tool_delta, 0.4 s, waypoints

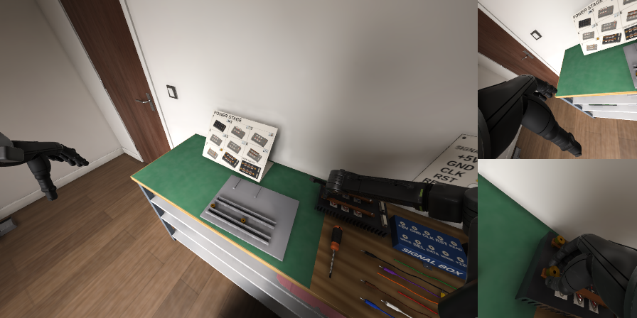R 388 581 435, 0 100 -1, 64 0 77, 13, tips 12 25 104, 20 50 105, 5 51 105, -8 34 50, -18 33 45. L -376 260 241, 0 100 0, 13 0 -99, 81, tips 13 10 103, 18 -89 104, 3 -90 105, -11 -90 102, -24 -88 86. Base. Camera 664, 0 65 76, 100 0 0

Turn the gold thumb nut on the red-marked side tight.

R500500500500499608487t501512497i498495498m500494497r500501498l500500499 L500500500
